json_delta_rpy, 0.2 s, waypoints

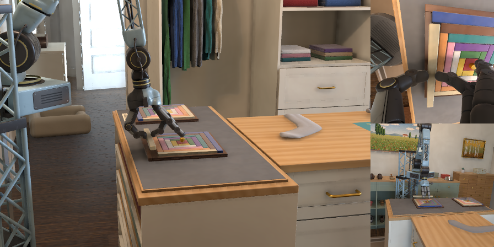R 365 -291 59, 9 -8 -99, 75 -65 12, 12, tips 0 -20 158, 30 106 171, 0 16 160, -30 110 169. Base. Camera -917 -1480 575, 75 60 -26, 63 -78 0

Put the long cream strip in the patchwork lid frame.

{"arm": {"position": {"x": 2.6, "y": -0.3, "z": -14.5}, "rotation": {"roll": -0.1, "pitch": -0.1, "yaw": 0.0}, "grip": 0.00, "thumb": {"thumb_x": 0.0, "thumb_y": 2.1, "thumb_z": -1.0}, "index": {"index_x": 0.0, "index_y": 0.2, "index_z": -0.1}, "middle": {"middle_x": 0.0, "middle_y": -2.7, "middle_z": -1.6}, "ring": {"ring_x": 0.0, "ring_y": 3.8, "ring_z": -3.5}}}
